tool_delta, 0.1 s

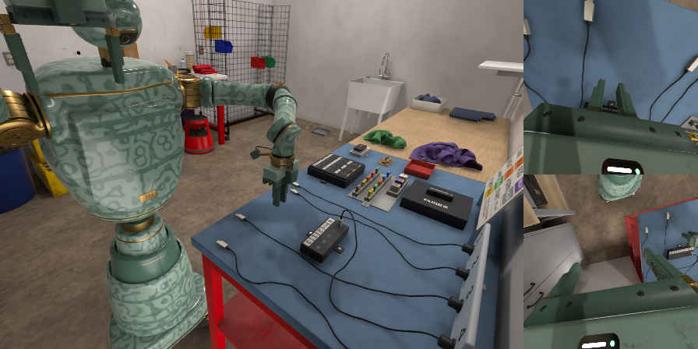R -286 76 433, -1 100 0, 67 0 75, 110. L 69 440 646, 2 100 -1, 65 0 76, 22. Camera 530, 2 48 88, 100 -4 0

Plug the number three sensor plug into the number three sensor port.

R500500500 L519481505500518499500
